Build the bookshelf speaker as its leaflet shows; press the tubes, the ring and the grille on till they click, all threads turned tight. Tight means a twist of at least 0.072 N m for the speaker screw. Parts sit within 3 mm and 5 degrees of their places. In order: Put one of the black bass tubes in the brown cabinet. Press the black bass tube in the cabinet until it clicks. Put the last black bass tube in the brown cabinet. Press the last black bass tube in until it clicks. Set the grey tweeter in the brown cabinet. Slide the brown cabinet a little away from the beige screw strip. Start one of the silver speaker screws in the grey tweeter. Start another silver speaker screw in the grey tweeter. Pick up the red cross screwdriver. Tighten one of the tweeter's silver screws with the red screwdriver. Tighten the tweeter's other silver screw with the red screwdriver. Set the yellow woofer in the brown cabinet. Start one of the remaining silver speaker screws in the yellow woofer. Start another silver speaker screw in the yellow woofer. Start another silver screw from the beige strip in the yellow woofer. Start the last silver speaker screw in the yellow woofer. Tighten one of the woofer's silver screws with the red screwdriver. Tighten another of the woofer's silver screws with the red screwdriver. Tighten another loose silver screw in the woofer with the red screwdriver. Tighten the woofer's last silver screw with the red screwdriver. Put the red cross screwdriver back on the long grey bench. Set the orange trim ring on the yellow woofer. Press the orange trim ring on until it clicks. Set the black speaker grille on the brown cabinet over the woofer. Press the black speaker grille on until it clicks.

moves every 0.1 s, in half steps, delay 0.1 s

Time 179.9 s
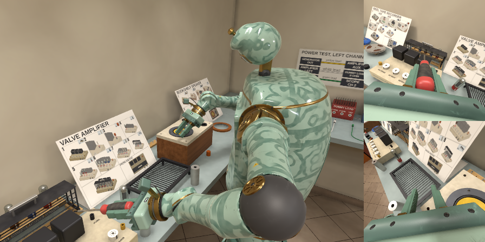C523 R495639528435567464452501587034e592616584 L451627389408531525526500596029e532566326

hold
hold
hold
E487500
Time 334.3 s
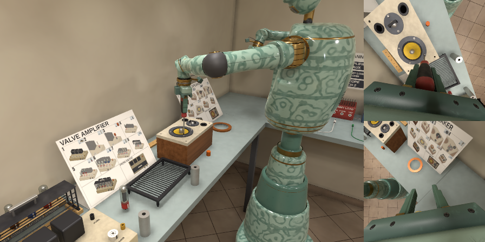C523 R609589688460590482460500592040e701542677 L501614544500600500520500402029e528545479

L502504500498612502500
L502504500498608502500
L500504500498598500500
L500504498500580500500
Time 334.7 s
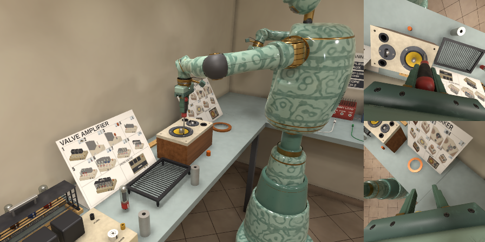C523 R609589688460590482460500592040e701542677 L501614544500600500446500416029e528546478

L500504498500562500500
L500504498500554500500
L500504500498554500500
L500504500498554500500
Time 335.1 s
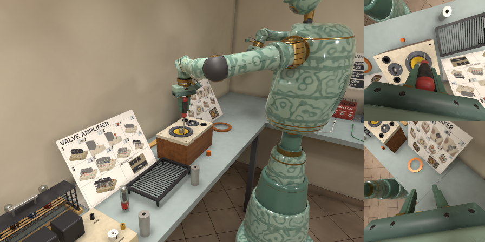C523 R609589688460590482460500592040e701542677 L501614544500600500412500453029e529548478

L500504498500554500500
L504504497500554502500
L502504498500554502500
L500504500498554500500
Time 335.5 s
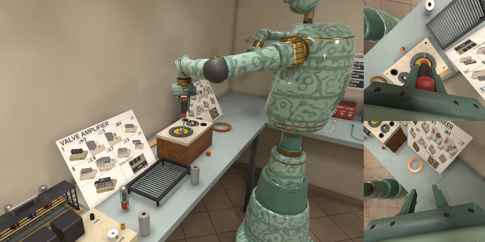C523 R609589688460590482460500592040e701542677 L501614544500600500400500491029e529549478

L500504500498554500500
L499504496500554500500
L499504496500556500500
L499504496500556500500
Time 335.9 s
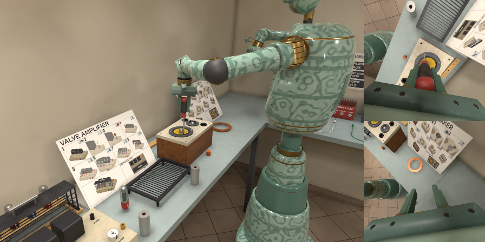C523 R609589688460590482460500592040e701542677 L501614544500600500405500531029e529550478

L502504500498552502500
L502504500498540502500
L500500500500490500500
hold
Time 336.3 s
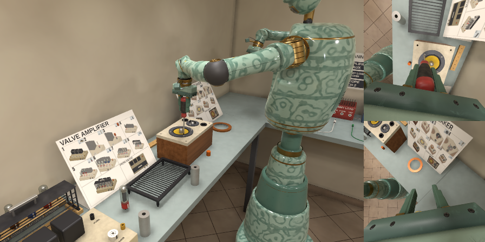C523 R609589688460590482460500592040e701542677 L501614544500600500421500561029e529551478

hold
hold
hold
L500476500
L500452500500496500500
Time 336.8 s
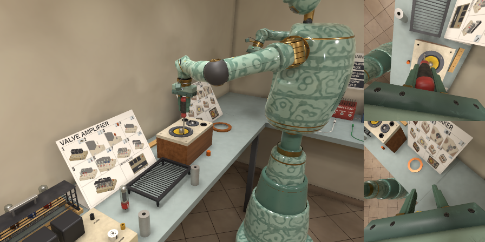C523 R609589688460590482460500592040e701542677 L501614544500600500415500553029e529551478

L502444502500484500500
L507450507500468500500
L506468513500442498500
L509486519500420498500
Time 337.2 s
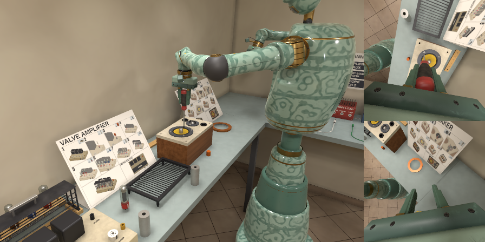C523 R609589688460590482460500592040e701542677 L502604544500600501409500542029e529546477

L515494520502408500500
L515498520502406500500
L514498524500404498500
L514500524500404498500
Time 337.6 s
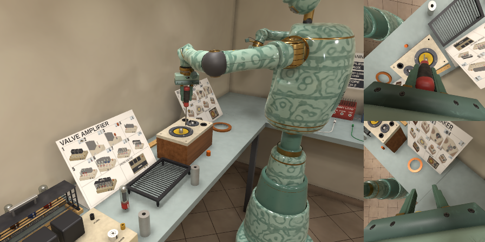C523 R609589688460590482460500592040e701542677 L504602549500600501403500478029e528543480

L516500524500402500500
L515500520502404500500
L515500518502404500500
L513500520502404498500
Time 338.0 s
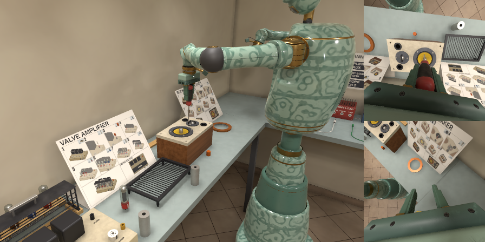C523 R609589688460590482460500592040e701542677 L507602554500600500442500418029e526540484

L512500524500402498500
L514502522500406500500
L511512519500422500500
L510526515500440500500
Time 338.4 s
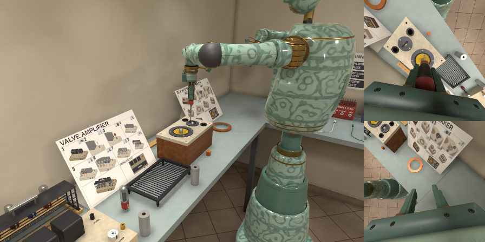C523 R609589688460590482460500592040e701542677 L510602559500600500510500401029e525537489

L507536505502462500500
L502536502502484500500
L502524500
hold
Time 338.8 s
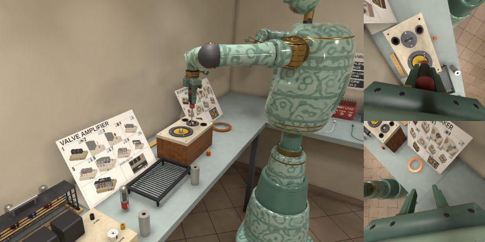C523 R609589688460590482460500592040e701542677 L511610561500600501540500408029e525539491

L502500500500500500500
L500498498
hold
L500502500
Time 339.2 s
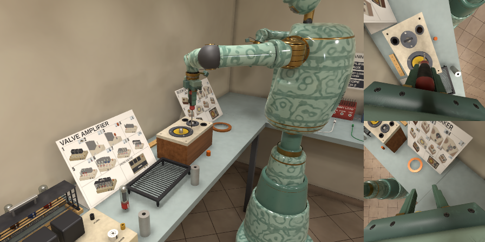C523 R609589688460590482460500592040e701542677 L511611560500600501540500408029e525540491

L502504502
L502506500
L500506500500498500500
L500506500
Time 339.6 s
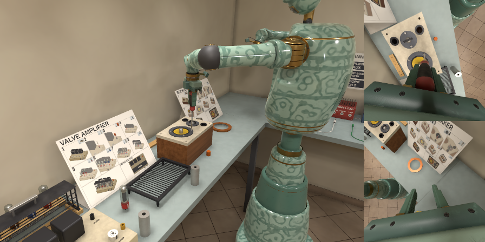C523 R609589688460590482460500592040e701542677 L512612561501600500540500408029e525540491

L500504500
L500504500
L500504500
hold
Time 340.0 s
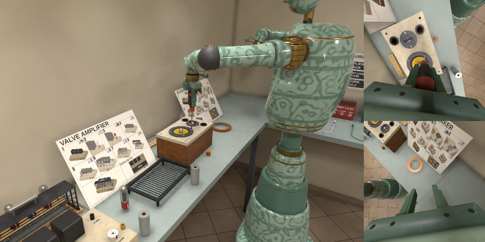C523 R609589688460590482460500592040e701542677 L511613561501600500541500409029e524541492

L500498498
hold
hold
L502500500
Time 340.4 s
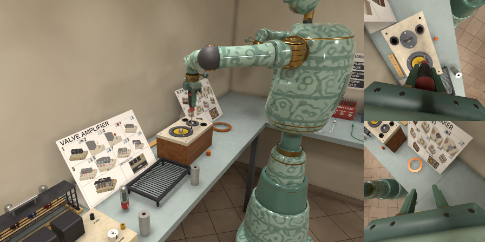C523 R609589688460590482460500592040e701542677 L511613561501600501541500409029e524541492

hold
hold
hold
L502502500500506500500
L500502500500536500500
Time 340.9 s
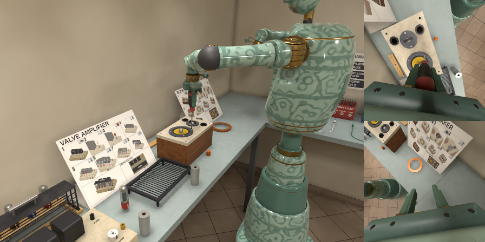C523 R609589688460590482460500592040e701542677 L511613561500600500541500409029e524541492

L500502498500572500500
L500502498500598500500
L504502499498612502500
L504502499498618502500
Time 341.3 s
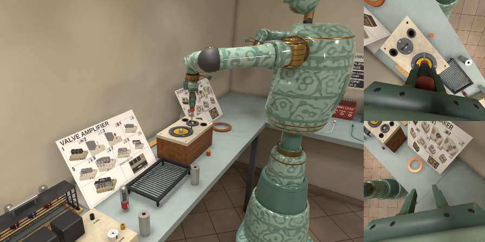C523 R609589688460590482460500592040e701542677 L511613561500600501495501400029e525543491

L502502500498620500500
L502500500498618500500
L502500500498618500500
L502500498498618500500
